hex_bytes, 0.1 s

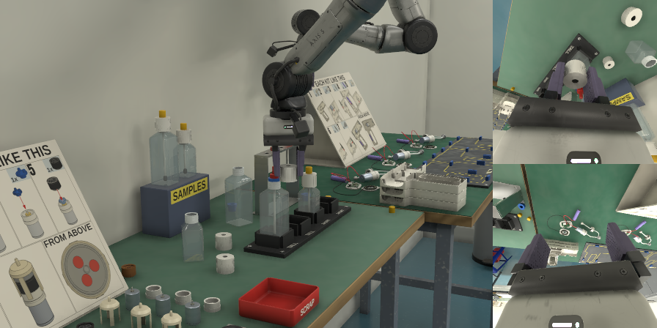R 167 198 1950, 0 100 0, 15 0 99, 94. L 76 295 1300, 0 100 0, -100 0 1, 33. Base. Camera 479, 0 21 98, 100 2 0

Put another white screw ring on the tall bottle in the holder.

80080080080080080000071E8357A3801804708C45800800800
